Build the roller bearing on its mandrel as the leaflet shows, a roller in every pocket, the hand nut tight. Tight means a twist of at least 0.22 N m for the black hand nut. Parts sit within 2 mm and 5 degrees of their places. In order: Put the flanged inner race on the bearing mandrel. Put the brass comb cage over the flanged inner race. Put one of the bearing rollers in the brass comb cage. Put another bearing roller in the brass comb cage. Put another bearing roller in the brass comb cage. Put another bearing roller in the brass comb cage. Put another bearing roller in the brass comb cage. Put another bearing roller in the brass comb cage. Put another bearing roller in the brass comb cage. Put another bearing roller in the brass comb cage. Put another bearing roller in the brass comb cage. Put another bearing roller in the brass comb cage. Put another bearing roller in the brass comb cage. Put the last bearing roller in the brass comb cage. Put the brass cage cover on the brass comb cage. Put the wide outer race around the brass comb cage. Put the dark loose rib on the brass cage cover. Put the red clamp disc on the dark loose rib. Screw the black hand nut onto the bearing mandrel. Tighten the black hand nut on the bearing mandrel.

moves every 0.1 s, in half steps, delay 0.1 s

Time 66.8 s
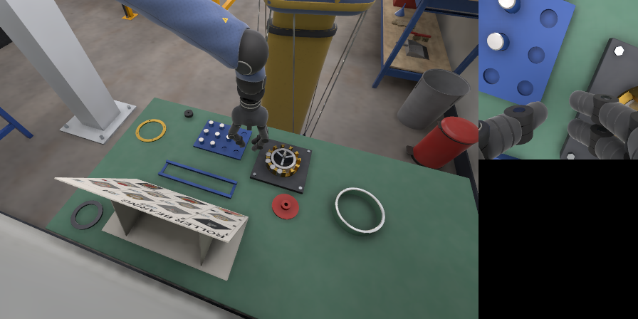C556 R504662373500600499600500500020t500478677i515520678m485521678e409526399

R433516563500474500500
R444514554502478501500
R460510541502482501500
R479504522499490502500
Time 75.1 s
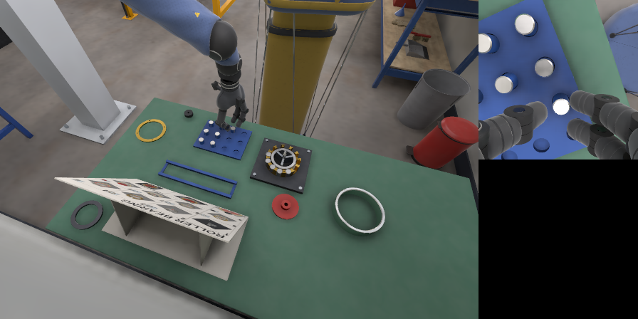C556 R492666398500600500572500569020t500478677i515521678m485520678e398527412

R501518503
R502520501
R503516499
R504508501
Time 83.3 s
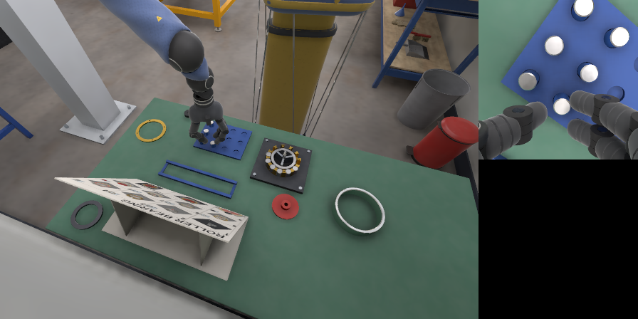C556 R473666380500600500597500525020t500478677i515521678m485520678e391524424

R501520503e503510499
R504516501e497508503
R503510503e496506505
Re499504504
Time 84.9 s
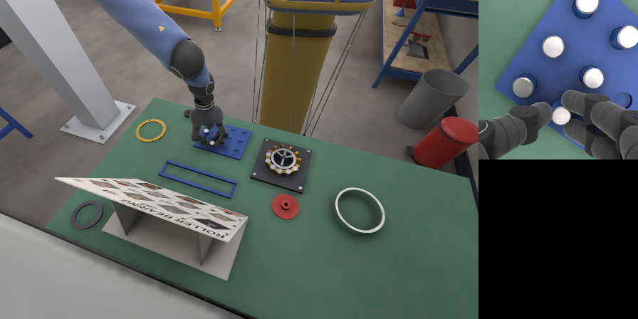C556 R473671381500600500597500525009t500483677i515513678m485517678e392526423

R511478500498498499500
R535470491500488500500i500498499m500496499
R562468482500478500500e532490448
R582466472499472502500e545490427
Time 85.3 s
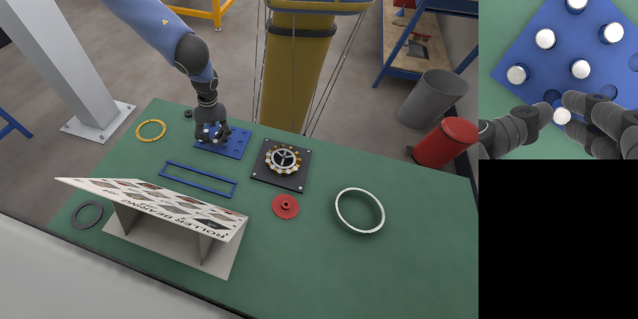C556 R480666378500600500594500533008t500484676i515513678m485517678e395524417

R592466469499470502500e558488417
R594466470500468500500e561486420
R592466474502468501500e561490424
R590466473500468500500e564486427
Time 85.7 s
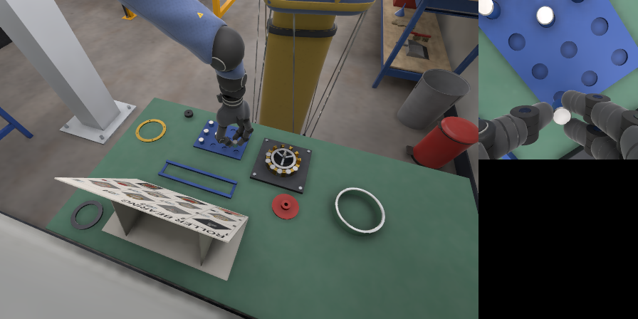C556 R500659371500600500584500555008t500484676i515512678m485517678e409521398

R593466472500468500500
R593466472500468500500
R594466470500468500500
R592466469500468500500e575480440
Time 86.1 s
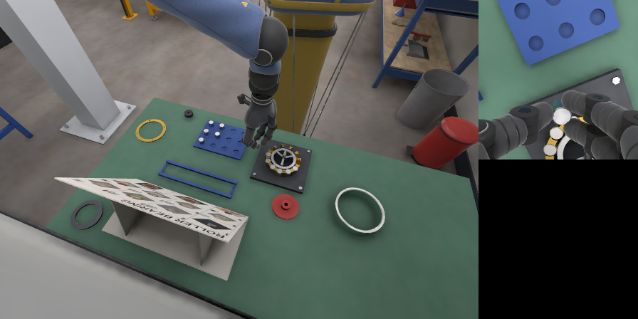C556 R521652364500600500567500574008t500484676i515512678m485517678e426518382

R591468471500468500500e578476443
R594472470500466500500
R594482470500466500500
R586512474498470499500
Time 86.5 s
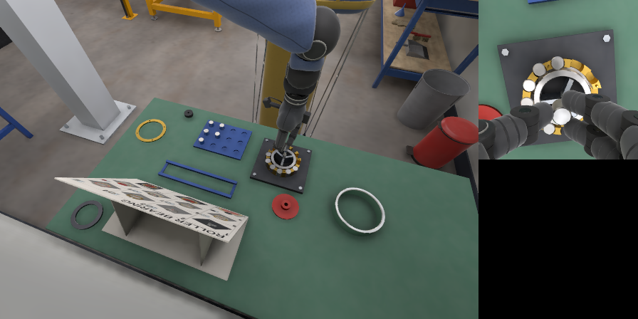C556 R541646357499600500546500589008t500484676i515512678m485517678e445514369

R571542479498476499500e570530466
R545558488498486499500
R521554495498494499500t500504499i500499500m500495498
R504530499
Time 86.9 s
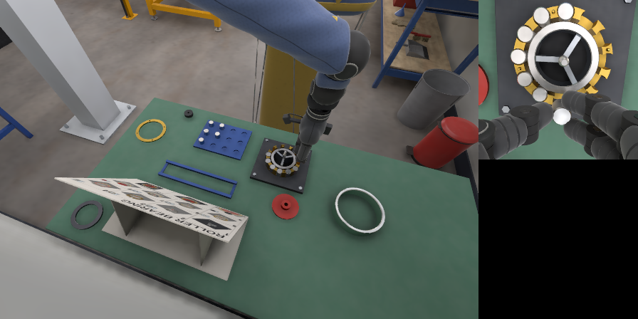C556 R552658354499600500535500594008t500484676i515512678m485517678e457522363

hold
Rt500503499m500496499
R503498503
hold
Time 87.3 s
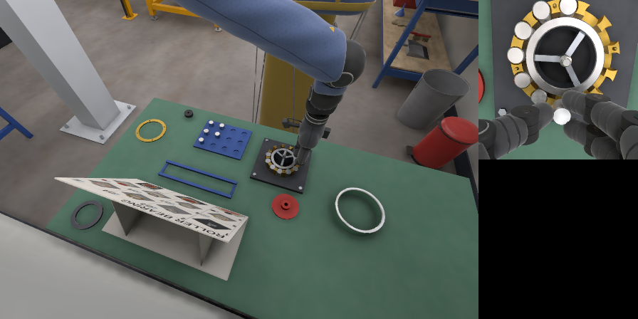C556 R552659354500600499534501594008t500484677i515513678m485517678e457523363

hold
R502500501503500499500
R502504501506500496500
R502506501
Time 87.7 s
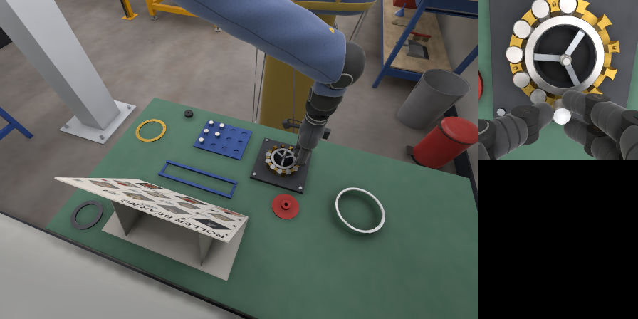C556 R552660354501600501534498594008t500484677i515513678m485517678e456524364

R502510501503500499500
R502512501503500499500
R501512503
hold
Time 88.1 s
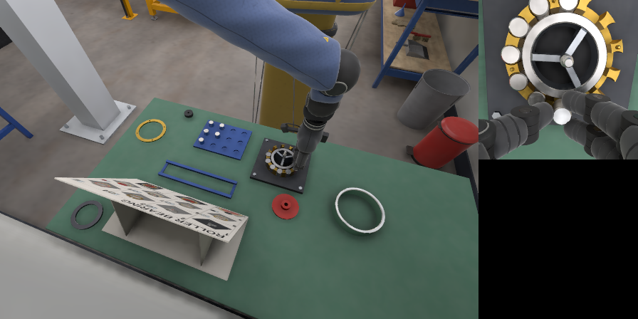C556 R552663354502600503535496594008t500484677i515513678m485517678e455526364

hold
R504498501
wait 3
Rt500502499i500499500m500498499
Rt500499500i500499500m500499500
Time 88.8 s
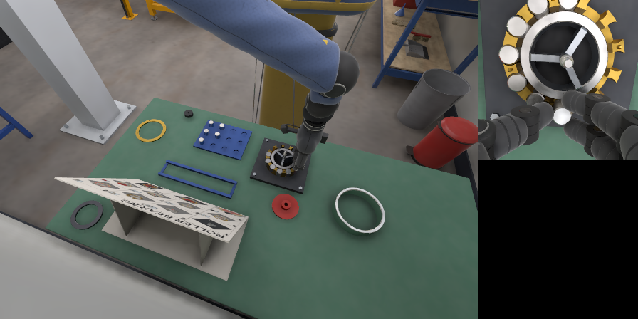C556 R552663354502600503535496594008t500484677i515513678m485517678e455526364

Rt500498500i500502500m500502500
Rt500497500i500503500m500503500
Rt500496500i500505500m500504500
Rt500496500i500507500
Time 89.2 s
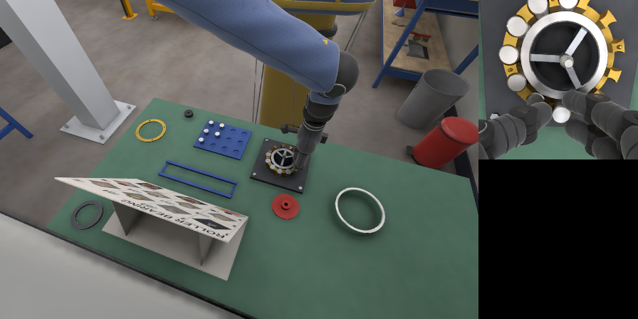C556 R552663354502600503534496594013t500482677i515514678m485519679e455526364

hold
hold
Rm500500499
hold
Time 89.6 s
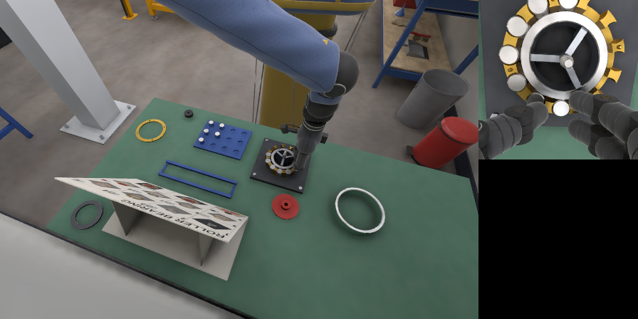C556 R552663354502600503534496594020t500478677i515521678m485521679e455526364

R499482502
R496456505
R480440514e473454509
R456436527e450450522
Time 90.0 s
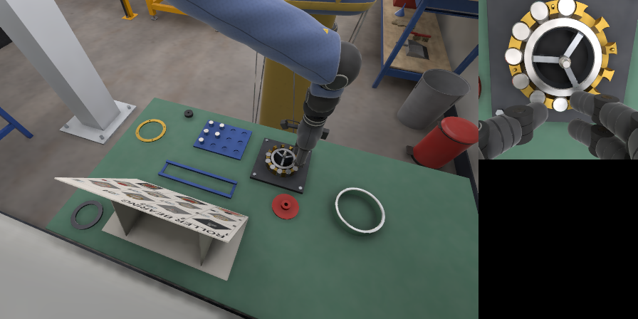C556 R550656355502600503535497594020t500478677i515521678m485521678e452520365

R434452536499500502500
R421484544
R415508546
R414518545e418508556
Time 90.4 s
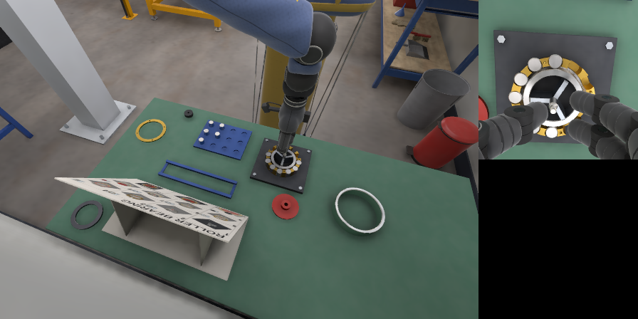C556 R532651363502600502534498594020t500478677i515521678m485521678e435516375

R414522545499500502500e420506558
R417524549e420510563
R417524549e421510567
R415520546499500502500
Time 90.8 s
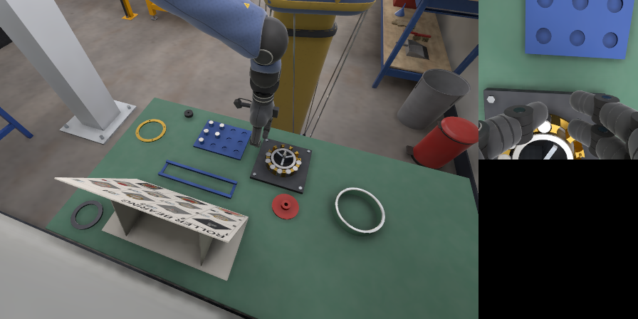C556 R513656373501600501534498594020t500478677i515521678m485521678e418518388

R414522545
R414522545497500501500
R415522546e428504587
R417522547
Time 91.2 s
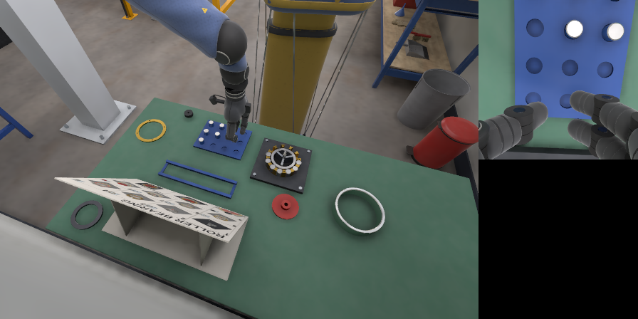C556 R492662383501600500534499594020t500478677i515521678m485521678e402520406

R423520542e436516596
R437516535499500502500e442534596
R457510525
R483504511
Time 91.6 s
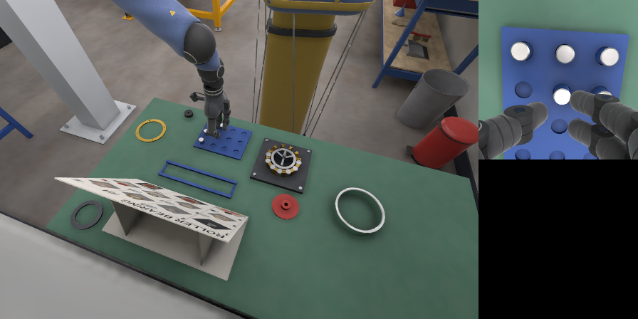C556 R478666391500600500534500594020t500478677i515521678m485521678e390525425

R500498500
hold
hold
hold
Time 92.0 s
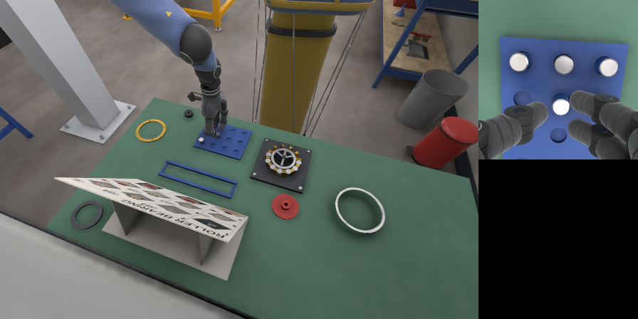C556 R477666391500600500534500594020t500478677i515521678m485521678e390525425

R501508503
R502518501
R502520501
R502516501
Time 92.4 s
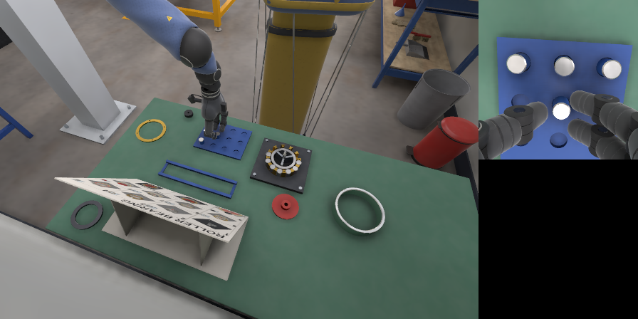C556 R477670391500600500534500594020t500478677i515521678m485521678e391527424

R502508501
hold
hold
Rt500505500i500495500m500497501
Ri500494500m500496501
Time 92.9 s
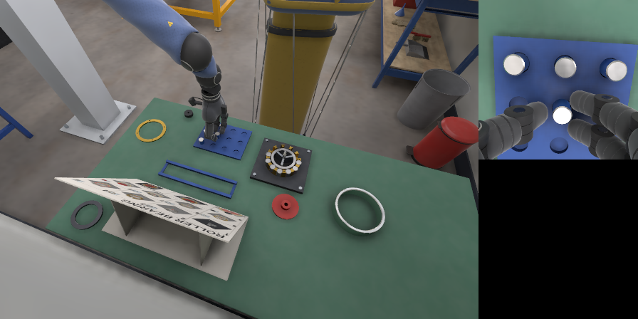C556 R477671391500600500534500594019t500479677i515520678m485521678e391527424

Rt500505500m500495500
Rt500505500i500494500m500494500
Rt500505500i500494500m500498500
Rt500500499i500498500
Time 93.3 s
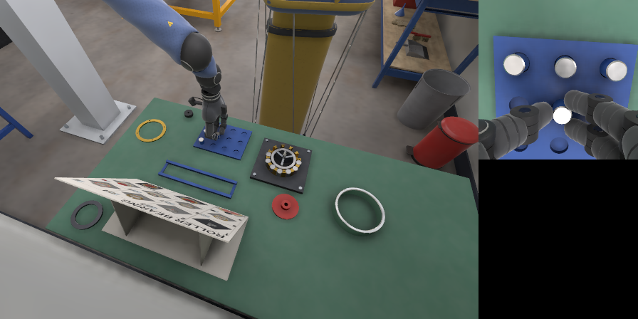C556 R477671391500600500534500594009t500484677i515514679m485517679e391527424

Rt500503498i500498498m500496498
hold
Rt500505499i500498499
R506488502
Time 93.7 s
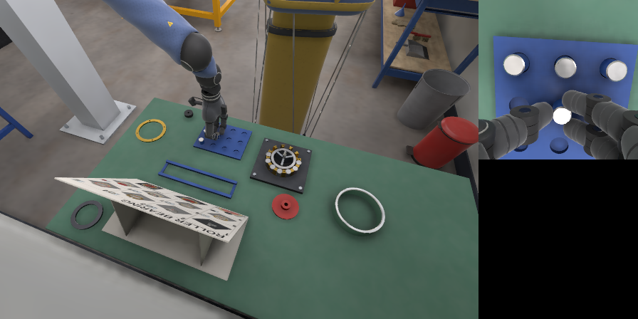C556 R477671391500600500534500594008t500484677i515513678m485516678e391527424

R513476498m500496499
R539472486500506500500
R566470475500510500500e537494439
R585470469499510502500e553496417
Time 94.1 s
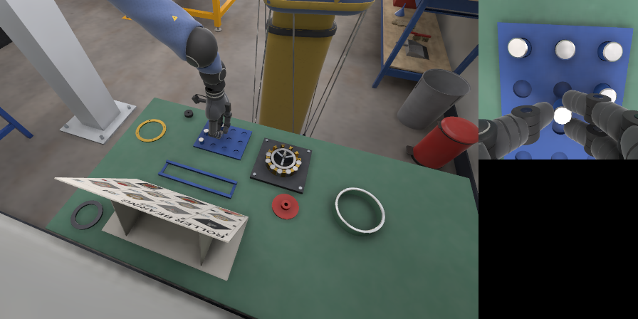C556 R485666388500600500538500592008t500484677i515513678m485517679e395526416

R596470464499512502500e562498412
R598470465500512500500t500504498m500495498e567494414
R595468466502512501500
R593468465500512500500
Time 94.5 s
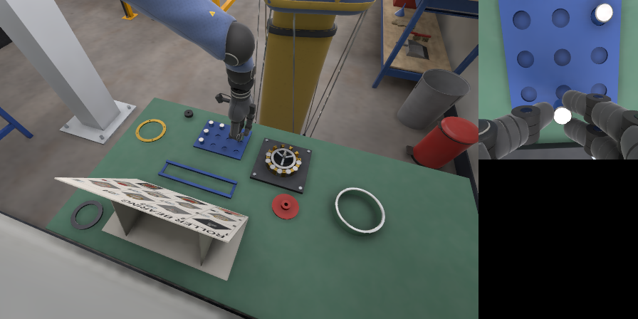C556 R506660379500600500547500589008t500484677i515513678m485517679e411525396

R596470464500512500500
R596470464500512500500e578494430
R596470462500512500500e581490434
R596472462500512500500e584490439
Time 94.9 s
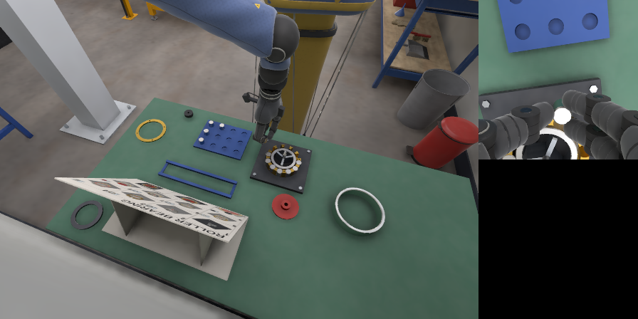C556 R527653371500600500555500584008t500484677i515513678m485517678e430523379

R596476464500512500500
R596490464498512499500
R591510467498512499500
R563534478500510500500
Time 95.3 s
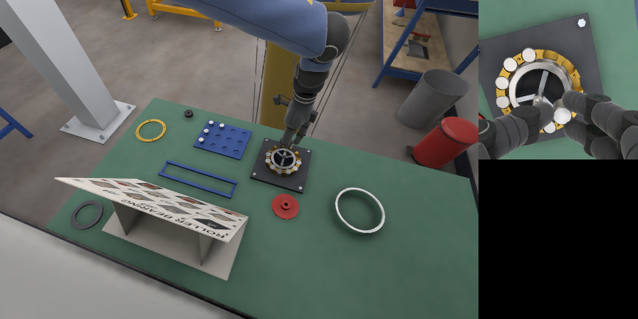C556 R548652363500600500563500578008t500484677i515513678m485517678e449525367

R533548491e532536488
R511532498
R504508501
R501498503498500499500
